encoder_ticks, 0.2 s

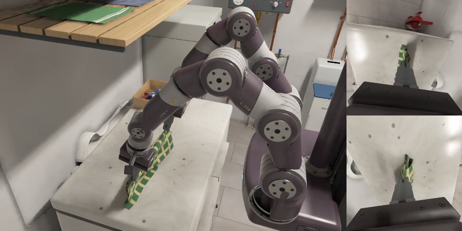R joints -9 38 -16 123 2 24 -82, 475 -118 151, 20 5 -98, -98 2 -20, 3. L joints 0 16 28 97 9 28 -100, 483 175 150, 20 -8 -98, 98 -3 20, 2. Torso joints 738. Base. Camera 162 770 812, 26 -80 -54, -95 -32 2
1944,2478,1868,3444,2076,2316,1111,3,2052,2226,2363,3153,2154,2369,909,2,738,0,0,2048

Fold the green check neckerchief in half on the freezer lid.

1939,2482,1887,3469,2074,2283,1118,5,2055,2224,2386,3176,2172,2342,889,0,738,0,0,2048
